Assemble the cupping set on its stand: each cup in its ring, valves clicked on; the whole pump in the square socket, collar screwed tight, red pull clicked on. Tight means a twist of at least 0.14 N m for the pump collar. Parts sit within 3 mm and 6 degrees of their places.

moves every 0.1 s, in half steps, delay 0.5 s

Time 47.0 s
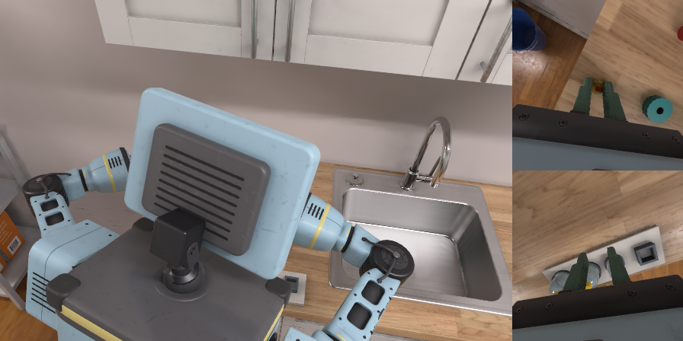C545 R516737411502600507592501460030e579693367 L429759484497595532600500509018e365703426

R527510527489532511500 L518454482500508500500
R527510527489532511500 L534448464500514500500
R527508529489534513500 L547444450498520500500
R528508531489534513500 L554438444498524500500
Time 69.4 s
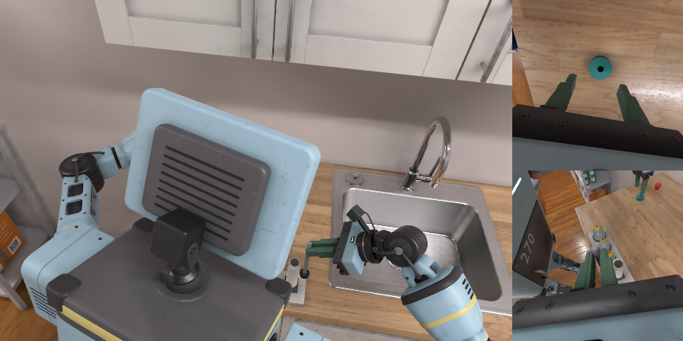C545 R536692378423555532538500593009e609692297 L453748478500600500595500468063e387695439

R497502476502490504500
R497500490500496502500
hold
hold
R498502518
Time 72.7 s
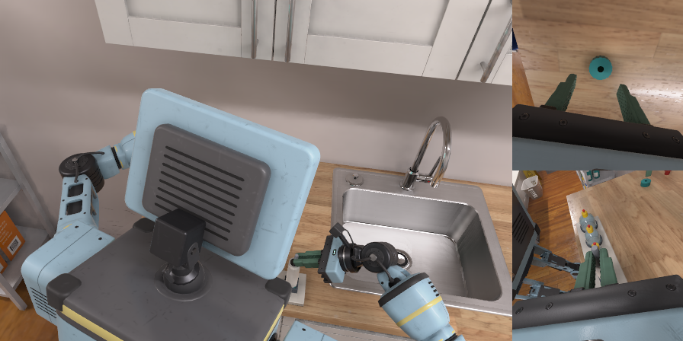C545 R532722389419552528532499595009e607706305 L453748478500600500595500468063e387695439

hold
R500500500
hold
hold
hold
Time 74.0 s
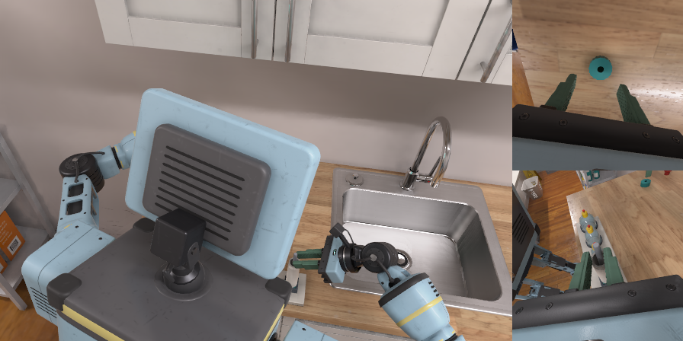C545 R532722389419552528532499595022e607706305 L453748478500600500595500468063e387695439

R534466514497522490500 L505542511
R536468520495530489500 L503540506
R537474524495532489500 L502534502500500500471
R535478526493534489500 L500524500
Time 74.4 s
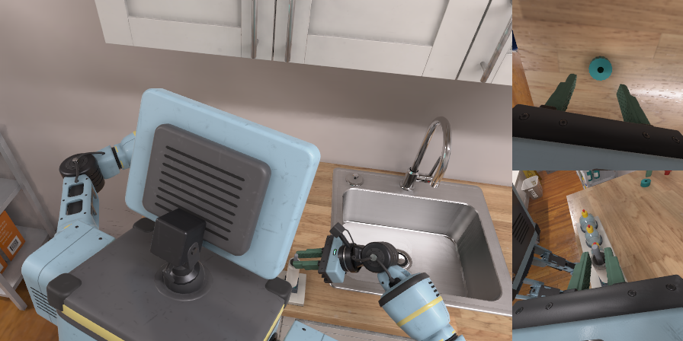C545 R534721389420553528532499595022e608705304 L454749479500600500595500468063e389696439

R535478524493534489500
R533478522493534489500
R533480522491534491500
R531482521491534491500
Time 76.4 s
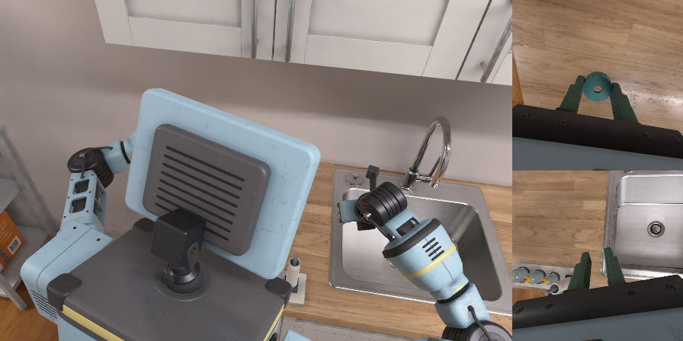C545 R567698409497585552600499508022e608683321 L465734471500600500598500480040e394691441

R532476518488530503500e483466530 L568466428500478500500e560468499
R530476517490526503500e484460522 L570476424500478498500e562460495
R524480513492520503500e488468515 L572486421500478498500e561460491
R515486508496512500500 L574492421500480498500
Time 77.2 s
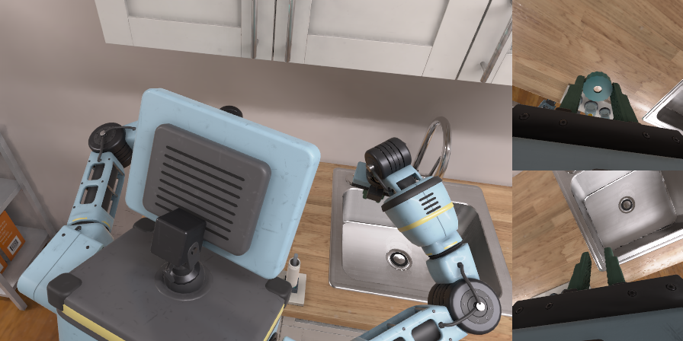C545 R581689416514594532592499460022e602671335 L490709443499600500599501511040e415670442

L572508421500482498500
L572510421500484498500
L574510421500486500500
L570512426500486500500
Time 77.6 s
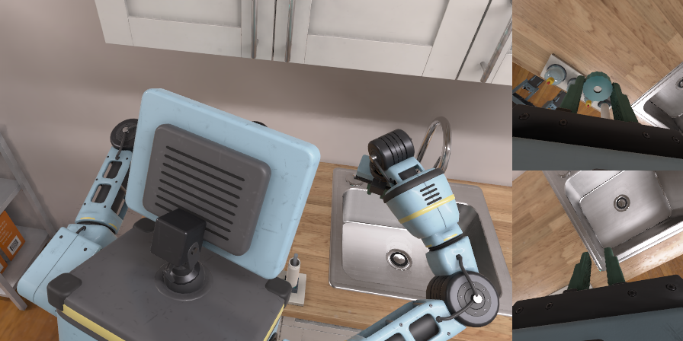C545 R583687417516594529590499455022e600669337 L508708424499600500596501528040e435665438

L568514428500488498500
L558512439500490498500
L543510453500492500500
L525506471
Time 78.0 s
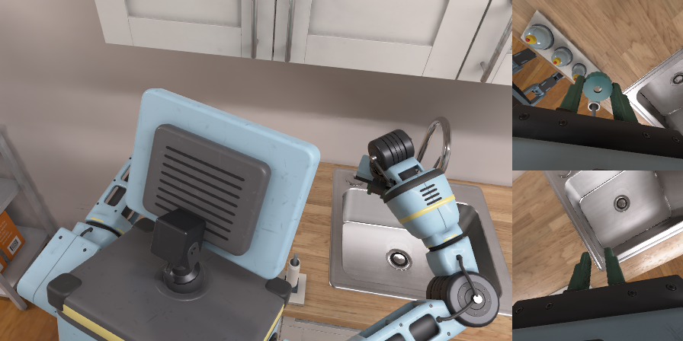C545 R583687417516594529590499456022e600669337 L523710407499600500592501540040e453664430

hold
L500500500500500498500
hold
L500500500
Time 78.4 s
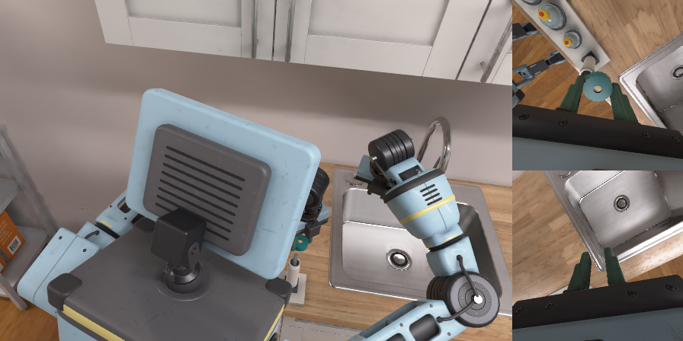C545 R583687417516594529590499456022e601669337 L536712393499600500588501547040e465664423

L490502499
L472504497
L464508498
L470512499
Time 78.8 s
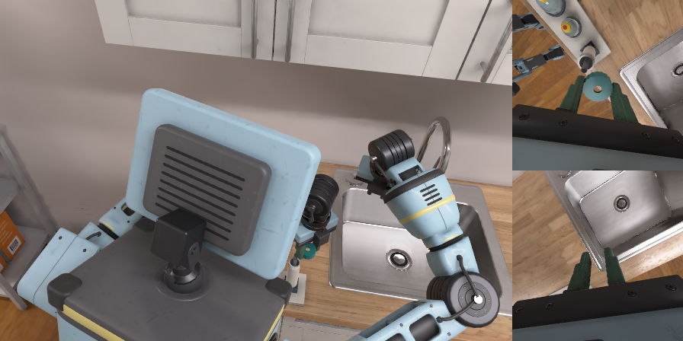C545 R583687417516594529590499456022e601669337 L539713390500600500587500549040e468664420

L484520500
L496528500
L500534500
L500540500
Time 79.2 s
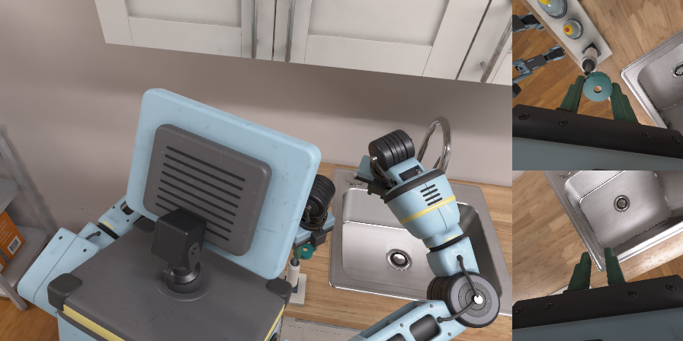C545 R583687417516594529590499456022e601669337 L536714389500600500587500549040e466664422

L500538500
L500528500
L500516500
hold
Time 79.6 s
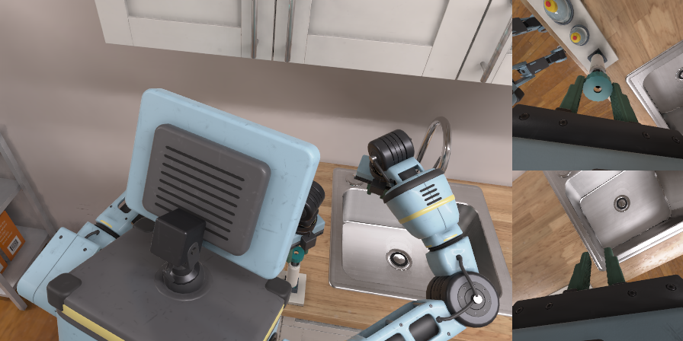C545 R583687417516594529590499456022e601669337 L532719389500600500587500549040e463667425

hold
L500506502500508500500
L500506502500544500500
L500506500500582502500
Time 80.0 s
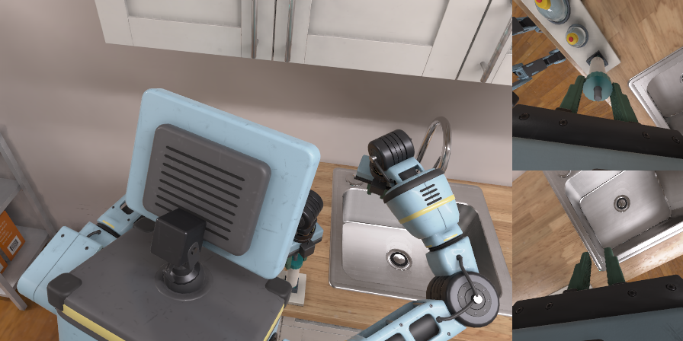C545 R583687417516594529590499456022e601669337 L532725389500600500587500549040e463670425

L500508500502602502500
L500506500502606500500
L500506500500608500500
L500506500500608502500
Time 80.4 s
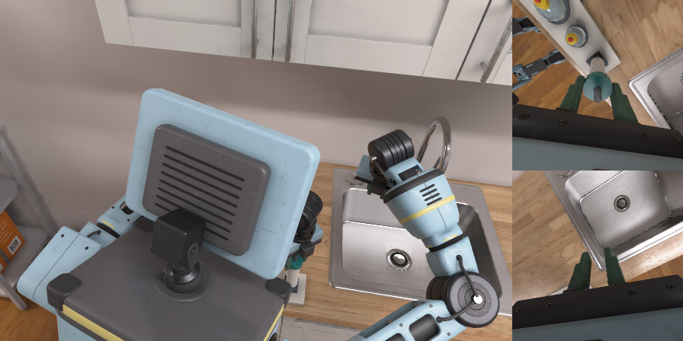C545 R583687417516594529590499456022e601669337 L532726389500600500590500543040e463670425

L500506500500606502500
L500506500500606500500
L500506500500608500500
L500506500500608500500
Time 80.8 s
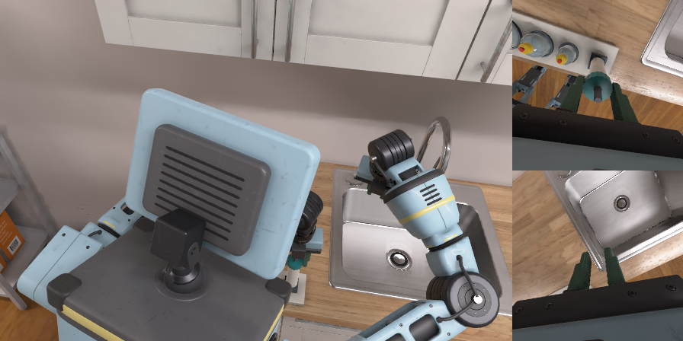C545 R583687417516594529590499456022e601669337 L532726389500600500596500470040e464673426

L500506500500606500500
L500506500500606500500
L500506500502608500500
L500506500502608502500
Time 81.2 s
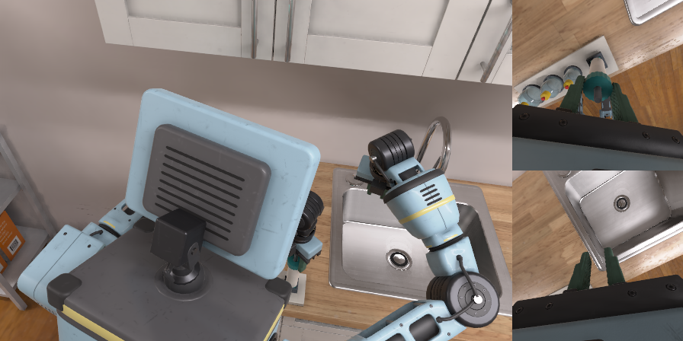C545 R583687417516594529590499456022e601669337 L532726389500600500546500411040e464675426

L500506500500606502500
L500506500500606502500
L500506500500608500500
L500506500500608500500
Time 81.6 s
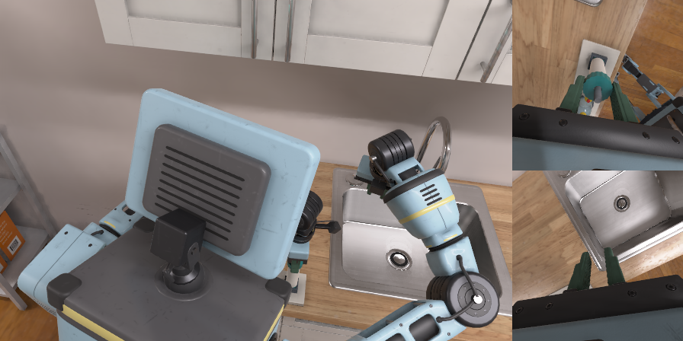C545 R583687417516594529590499456022e601669337 L532726389500600499479499402040e464677426

L500506500500608500500
L500506500500606500500
L500506500502606500500
L500506500502608500500
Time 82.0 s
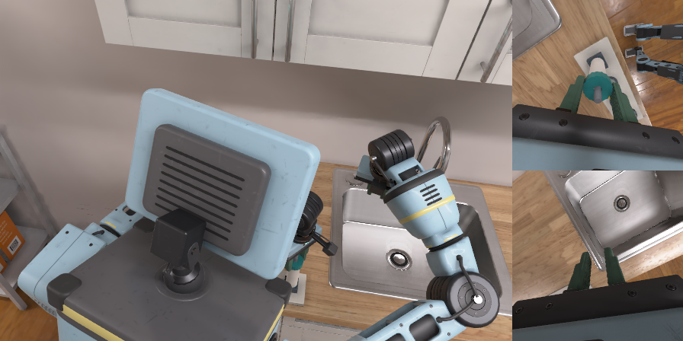C545 R583687417516594529590499456022e601669337 L532726389500600500415500447040e464678426

L500506500500608502500
L500506500500606502500
L500506500500606502500
L500506500500608500500
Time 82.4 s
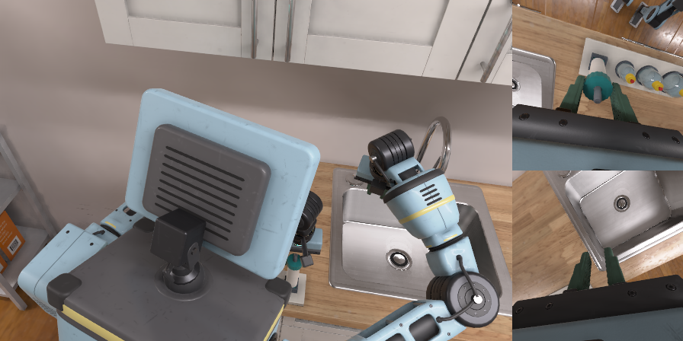C545 R583687417516594529590499456022e601669337 L532726389500600499405500533040e464680426

L500506500500608500500
L500506500500600500500
L500506498500562502500
L500504500500524500500
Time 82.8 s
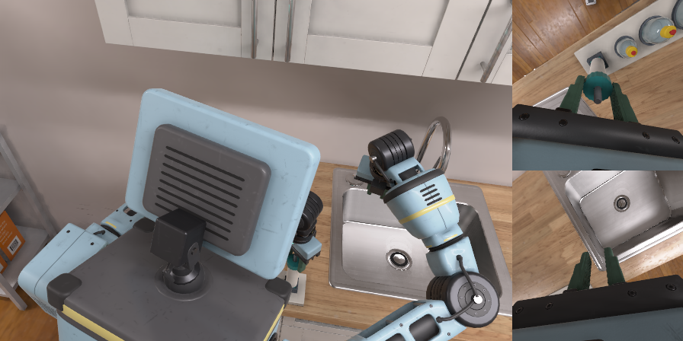C545 R583687417516594529590499456022e601669337 L532726389500600500457500590040e465681426

L500504500500506500500
hold
L500500500
hold
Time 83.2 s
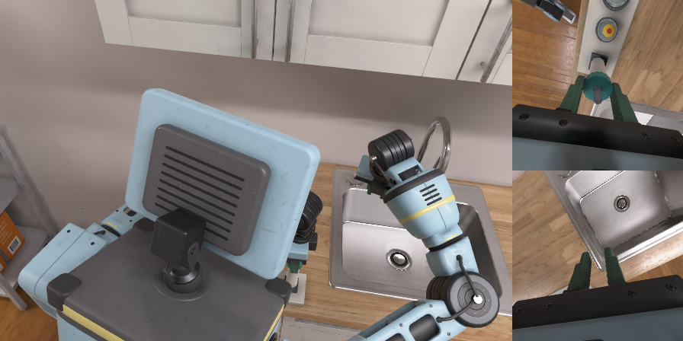C545 R583687417516594529590499456022e601669337 L532726389500600499529501596040e465682426

hold
hold
L500500500500500500514
L500500500500500500510
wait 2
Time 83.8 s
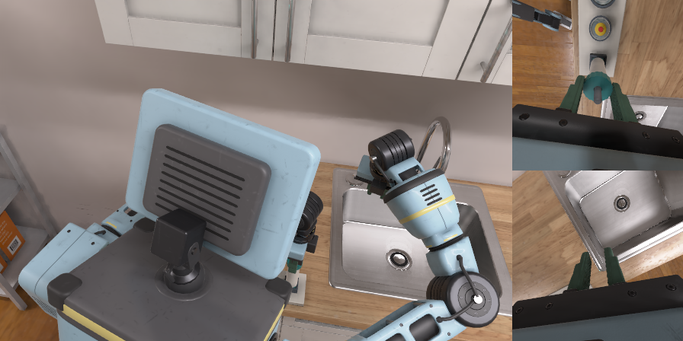C545 R583687417516594529590499456022e601669337 L532726389500600500533501594040e465682426

L500500500500496500500
L500502500500462500500
L500504500500420500500
L500504500500398500500
L500502500500392500500
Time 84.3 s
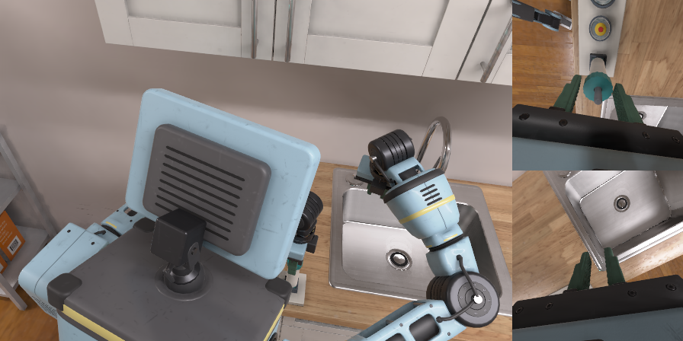C545 R583687417516594529590499456022e601669337 L532726389500600500533500594050e465682426

L500500500500390500500
L500500500500390500500
L500500500500390498500
L500502500500390498500
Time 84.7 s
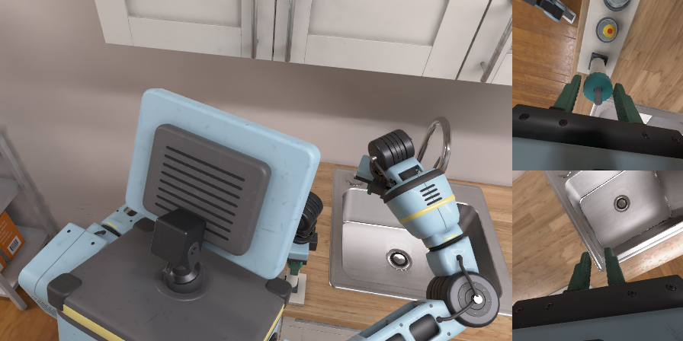C545 R583687417516594529590499456022e601669337 L532726389500600500504500600050e465682426

L500500500498390500500
L500500500498390500500
L500500500500390500500
L500500500500390500500
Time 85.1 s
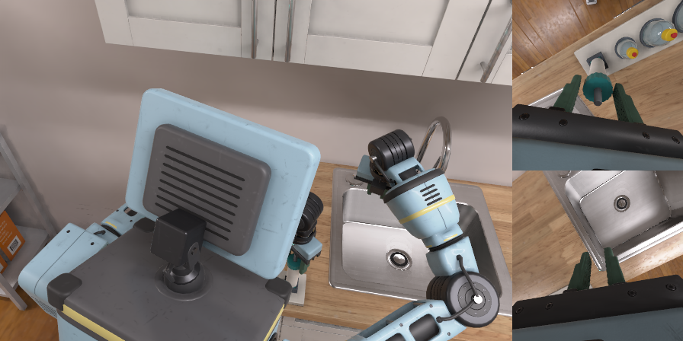C545 R583687417516594529590499456022e601669337 L532727389499600500430499571050e465681426

L500500500500390498500
L500500500500390498500
L500500500500392500500
L500500500500392500500
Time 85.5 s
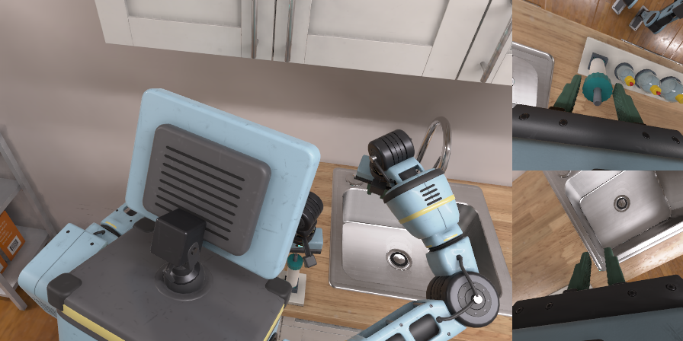C545 R583687417516594529590499456022e601669337 L532727389499600500400499496050e465680426

L500500500500390500500
L500500500500390500500
L500500500500390500500
L500500500500390498500
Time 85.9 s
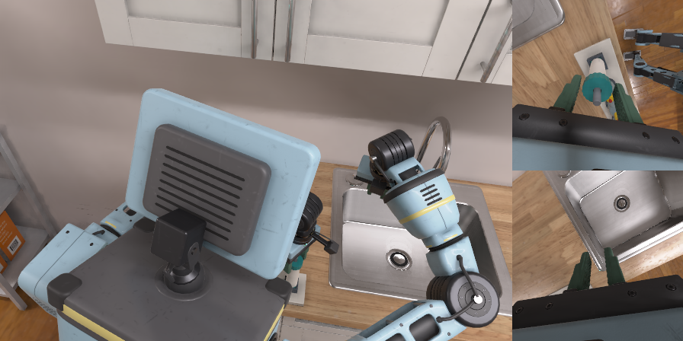C545 R583687417516594529590499456022e601669337 L532727389500600500443500418050e464679426

L500500500500390498500e496484500
L500500500500390500500
L500500500500390500500
L500500500498392500500
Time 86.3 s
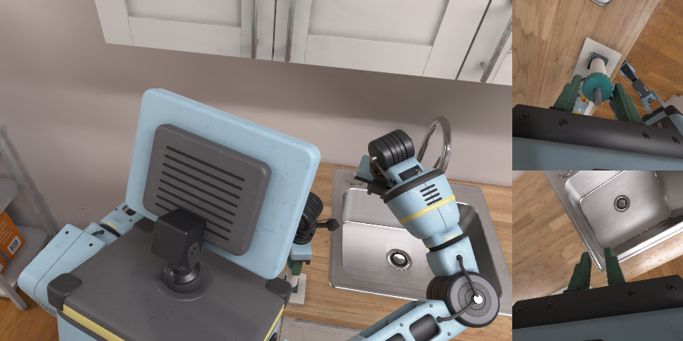C545 R583687417516594529590499456022e601669337 L532727389499600500522500402050e464677426

L500500500498392500500
L500500500500390500500
L500500500500390500500
L500500500500394498500
